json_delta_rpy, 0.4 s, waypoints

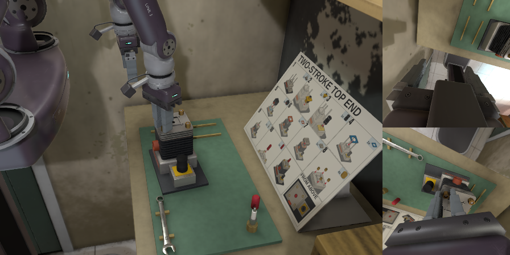R 369 19 176, 0 0 -100, -56 83 0, 21. L 301 267 220, 0 0 -100, 9 -100 0, 94. Base. Camera 291 -697 677, 17 80 -58, 98 -21 0

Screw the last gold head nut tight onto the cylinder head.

{"right": {"position": {"x": 0.1, "y": -0.5, "z": -0.3}, "rotation": {"roll": 0.1, "pitch": 0.1, "yaw": 53.3}}, "left": {"position": {"x": -0.1, "y": -0.7, "z": 0.2}, "rotation": {"roll": 0.3, "pitch": 0.4, "yaw": 0.7}}, "base": {"forward": 0.5, "left": 0.4, "turn_left": 0.0}}
